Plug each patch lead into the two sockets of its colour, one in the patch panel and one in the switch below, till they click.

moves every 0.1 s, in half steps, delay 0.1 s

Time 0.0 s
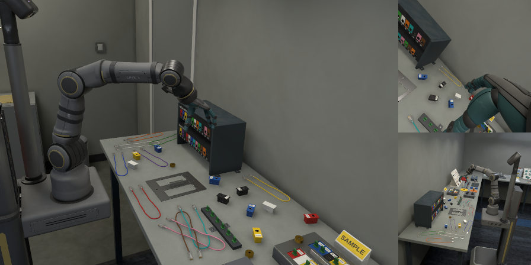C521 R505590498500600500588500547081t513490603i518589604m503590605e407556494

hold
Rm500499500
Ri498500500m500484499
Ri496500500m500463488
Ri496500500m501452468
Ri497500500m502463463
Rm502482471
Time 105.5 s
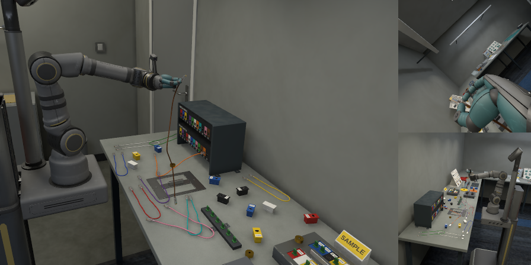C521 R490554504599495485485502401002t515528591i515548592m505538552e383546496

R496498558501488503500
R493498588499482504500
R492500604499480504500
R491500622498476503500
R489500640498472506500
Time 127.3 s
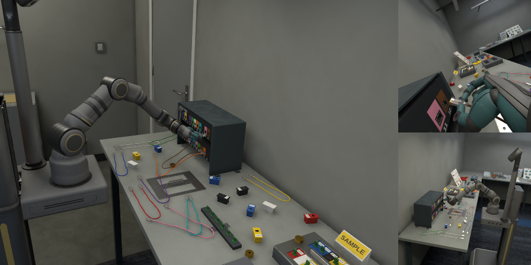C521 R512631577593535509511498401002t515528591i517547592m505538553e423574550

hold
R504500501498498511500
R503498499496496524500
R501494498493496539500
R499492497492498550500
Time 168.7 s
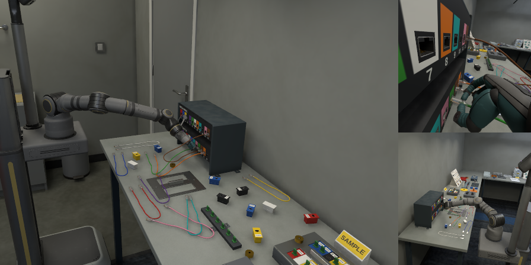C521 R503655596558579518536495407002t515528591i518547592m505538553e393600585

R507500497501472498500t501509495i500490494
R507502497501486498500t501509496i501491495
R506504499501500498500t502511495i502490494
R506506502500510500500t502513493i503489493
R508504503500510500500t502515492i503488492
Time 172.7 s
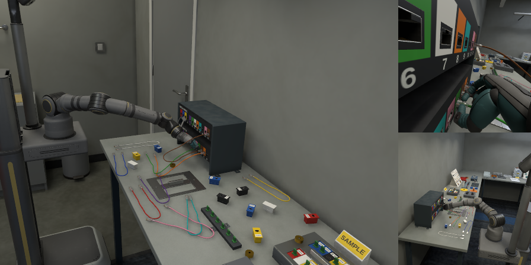C521 R506655596564576511538481410002t514527590i516547592m506537553e395601589

hold
R504504501499500502500
R497502498
R495502497498500503500
hold
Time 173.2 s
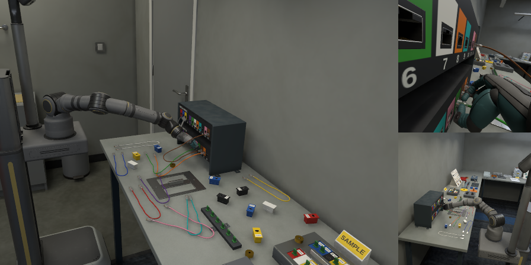C521 R506655596563577511539481410002t514527591i516547592m506537552e395600588

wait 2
R501502498
R503502499t501513493i502488492
Rt500505498i500495498
Rt500499500i500501500
hold
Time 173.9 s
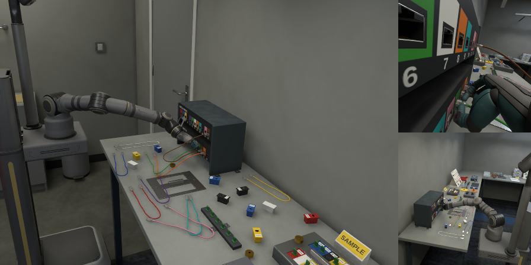C521 R506655596563577511539481410003t514527591i515547592m506537552e395600588

Rt500498500i500502500
Rt500497500i500503500
Rt500494501i500507500m500500502
Rt500496500i499508500m500500505
Rt500499500i499508500
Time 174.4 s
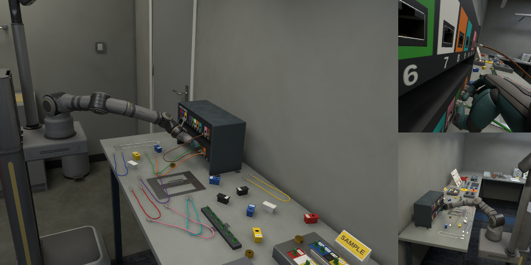C521 R506655596563577510539481410009t514523591i516550592m506537553e395601588

Rt500503499i498507500m500500505
Rm500500505
hold
Rm500499503
Ri499503501
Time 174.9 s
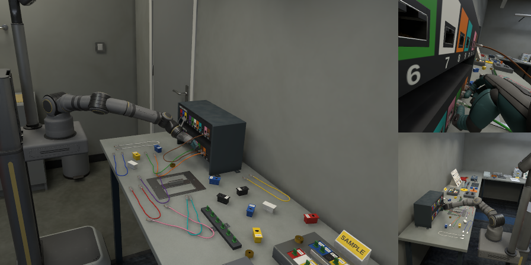C521 R506655596563577510539481410009t514524590i515556590m506537561e395601588

hold
Ri499502502
hold
R499502497505500496500
R498506496511502488500i499502502
R497506498515502486500i499501502
hold
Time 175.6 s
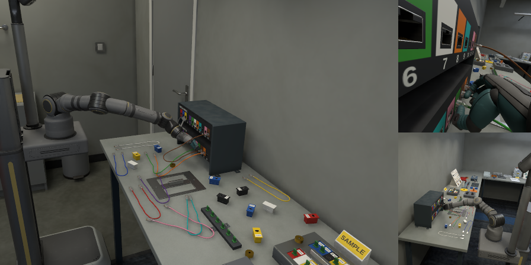C521 R506655596565575512538482409009t514525590i514555591m506536562e394601587

R499506497506502495500
hold
hold
Ri499501501
Rt500504500i500495500
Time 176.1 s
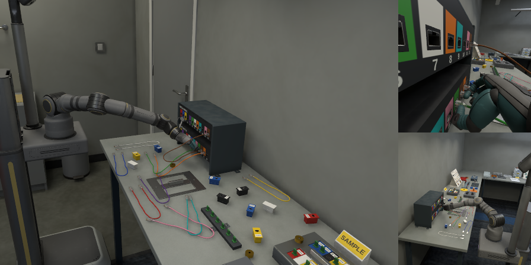C521 R506655596568572514536483408008t514525590i514555592m506536562e394601586

hold
Ri501495500
Rt500498500i501495500
R500506500i501495500
Ri500494500
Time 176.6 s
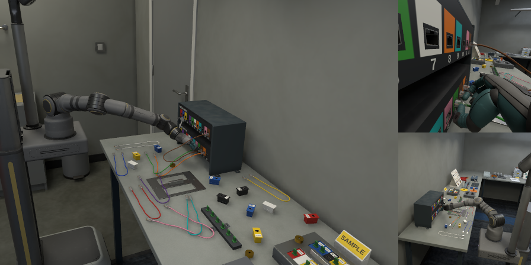C521 R506655596568572514536483408004t514526591i516549592m506536562e394601586

Ri500494499
Ri500494499
Rt501504499i501495497
Rt501510496i502490494m500500498
Rt502516493i503486490m500500497
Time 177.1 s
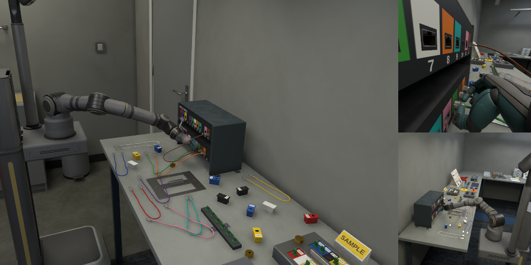C521 R505655596568572514536483408003t515526590i516546592m506536562e394601586

Rt502516492i503485490
Rt502517491m500500497
Rm500500497
hold
Rm500500497
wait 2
R505506503t502521487i504481485m500501498
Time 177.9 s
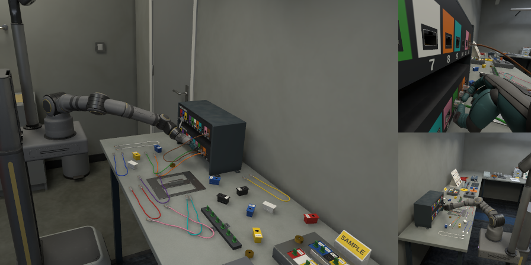C521 R505655596568572514536483408002t515527591i516546592m506536555e394601586

R508508506t503522486i505480484
R514508507
R518510510m500501499
hold
R514512507
hold
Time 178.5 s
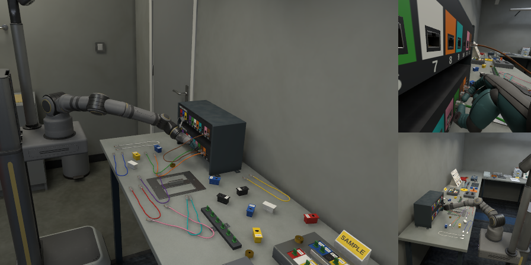C521 R506655596568572514536484408003t514527590i515546592m506538553e394602587

hold
R505510503
R498508499
R497508498
R495508497
hold
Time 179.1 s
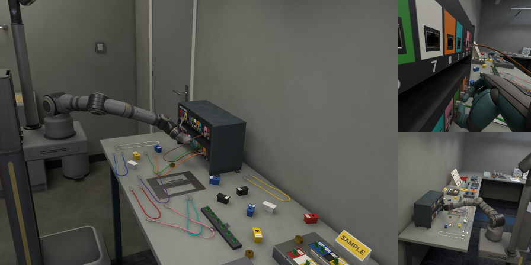C521 R506655596568572514536484408003t515527591i515546592m506538553e394601586

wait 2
R500508500
Rt502516491i504485489
R502508501t500506497i501494497
Rt500499500i500501500
Rt500498500
Rt500497500i500502500
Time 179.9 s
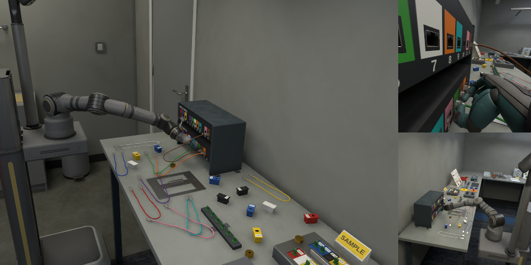C521 R506655596568572514536484408003t515526590i516547592m506538553e394601586

Rt500497500i500503500
Rt500496500i499508500m500500501
Rt500499500i499510500m500499504
Rt500501500i498510501m500498506
Ri498508501m500499506
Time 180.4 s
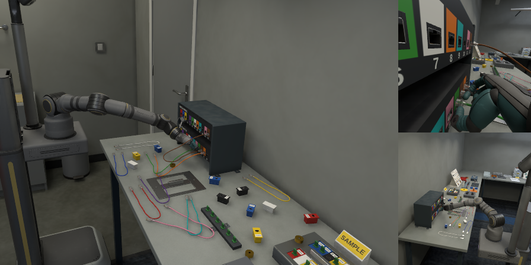C521 R506655597568572514536483408010t515523590i515553590m506537556e394601586

Rm500500505
Ri498505502m500500504
hold
hold
R493490493e496484495
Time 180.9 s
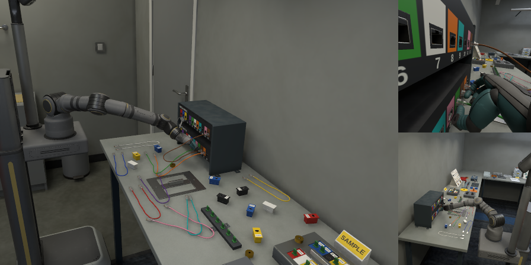C521 R506655597568572514536483408009t515524590i515555591m506536562e394601586

R482476490t499498500i498506502m499501501
R462456488i498506502
R441440491i499500500
R421424502t500499500i500497499
R408416514i501496499
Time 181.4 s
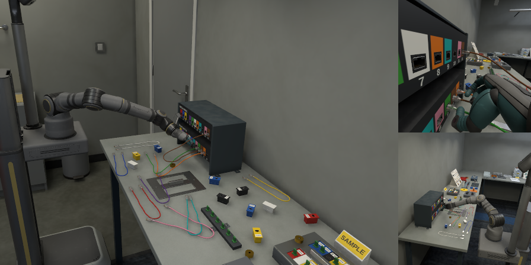C521 R498646595568572514536484408014t514522590i514560593m505537563e388591580

R405410536
R405406556
R406400574
R407396582
R410398581
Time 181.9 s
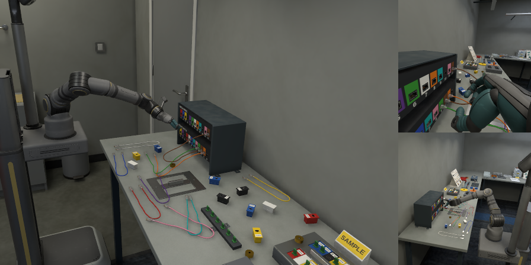C521 R479627606569571514536484408013t514522590i514557592m505537563e376573578

R416406576
R435426560
R453448543
R475470526
hold
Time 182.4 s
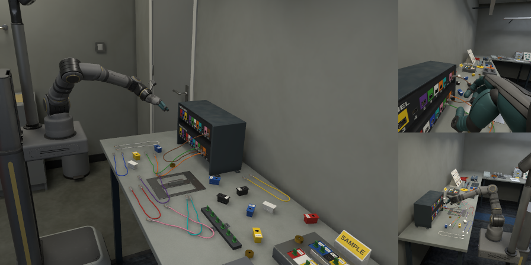C521 R466613617568572514536484408013t514522590i514557592m505537563e368563582

R497494505
hold
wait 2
R500496500
R499488497501500498500
R499474494501502496500
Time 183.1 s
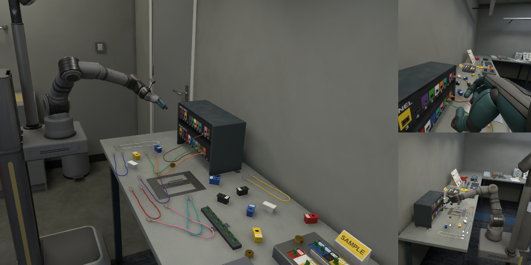C521 R465612617568572514536484408013t514522590i514557592m505537563e368563582

R497458491500502493500
R494440488501504488500
R489424485500504486500
R484410484498504482500
R478400483496504481500
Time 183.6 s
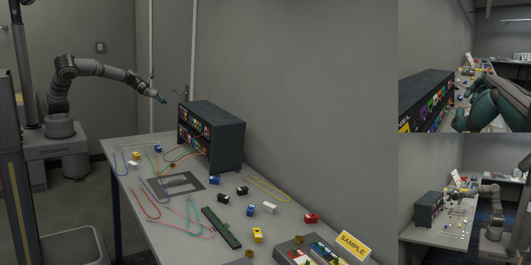C521 R464601615573567513533482407013t514522590i514557592m505537563e361559582

R473390486495504479500
R465382491490506479500
R458378498489506478500e434470518
R451380505484504477500e430468527
R445388516480504479500e428468538
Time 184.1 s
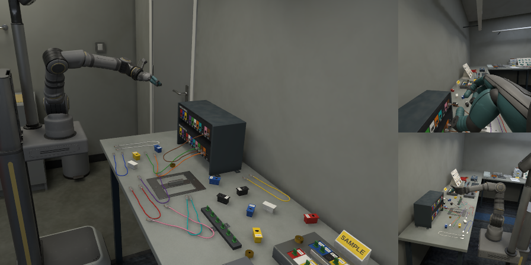C521 R458578613582556508527473408013t514522590i514557592m505537563e349553584

R445400528476504481500e431468547
R445414542472504484500e438470559
R450434555469502488500e445472566
R455458566467502492500e456476574
R466484574465502498500e467480579
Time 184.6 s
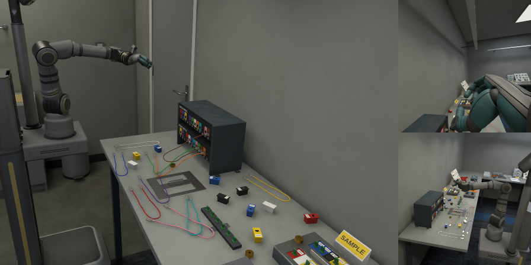C521 R446559619589546497521454414013t514522590i514557592m505537563e336548595

R477510579466502501500e481484584
R488536581467500506500e497488585
R499562579469500513500e512492581
R507588571473500518500e527498574
R514608561477500523500e541502564
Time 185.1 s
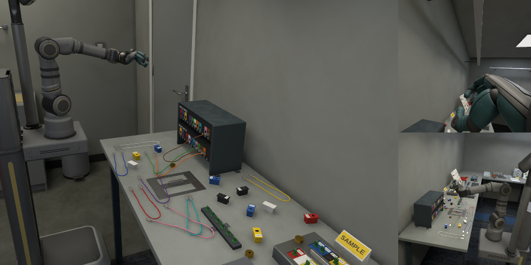C521 R442562633588546486521437425013t514522590i514557592m505537563e334545609

R517624550482500529500
R516634540489498534500e560508539
R513640531495498535500e565510525
R508640520501500537500e570514507
R501634513510500538500e573516492
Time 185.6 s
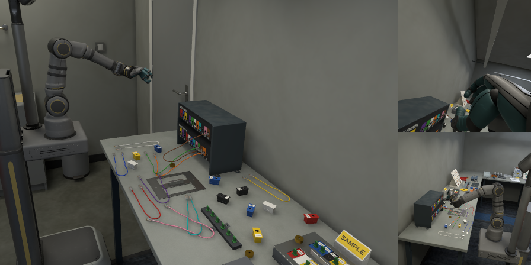C521 R444589644576561480535434434013t514522590i514557592m505537563e348547620

R494618508516502537500e567516476
R489600505522502535500e561516464
R488580504526502533500e554518452
R486560503530504528500e546518444
R484538501533504523500e537518438
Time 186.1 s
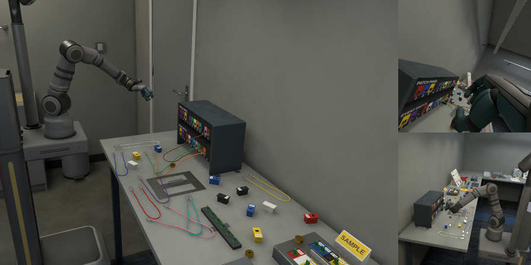C521 R442612646559580488548453426013t514522590i514557592m505537563e360550613

R486518500535506519500e526516433
R487500498536504515500e519516430
R489486495535506509500e511516430
R491474492534506507500e503516432
R492466490532506503500e497514437
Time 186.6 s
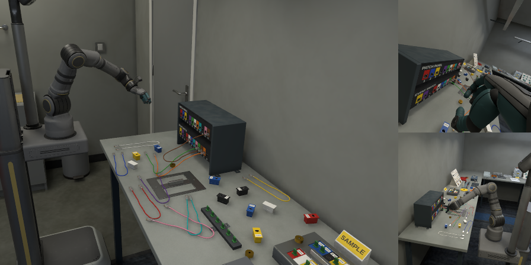C521 R439615646549587504550476417013t514522590i514557592m505537563e364553602

R495460487529506500500e492512441
R495458487526504498500e487512448
R496458485523504499500e486510454
R497462486519504496500e486510461
R497466486515504496500
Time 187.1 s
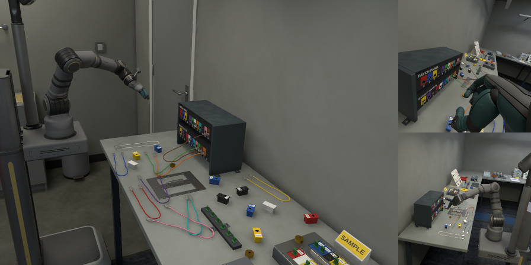C521 R438607644549585521547495412013t514522590i514557592m505537563e362556589

R498474489512504496500
R497482493
R499490497
hold
hold
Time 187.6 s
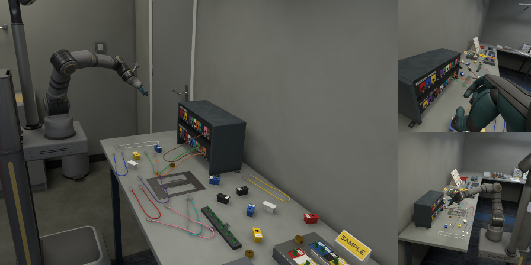C521 R437602642551582525545500411013t514522590i514557592m505537563e360557586

hold
R503498499493488510500
R504498501484474523500
R507496500476462535500
R509496501473456540500
R507498500475460536500
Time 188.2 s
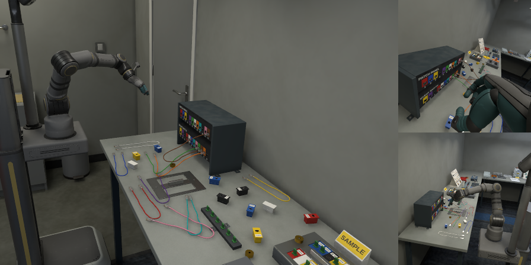C521 R437602642537590524557499418013t514522590i514557592m505537563e363559585

R506498502481468528500
R503500499488480518500
R502500501
hold
hold
